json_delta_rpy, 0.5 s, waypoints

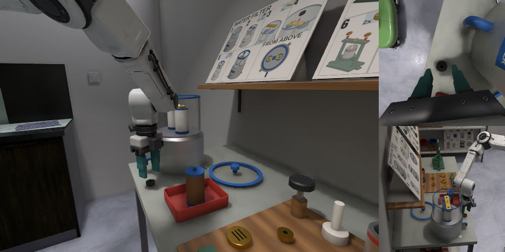R 704 -85 54, 0 0 -100, 92 38 0, 44. Camera 522 -630 321, 52 83 -22, 84 -53 -3

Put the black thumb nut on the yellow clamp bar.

{"arm": {"position": {"x": -0.1, "y": -0.2, "z": -31.3}, "grip": 0.43}}
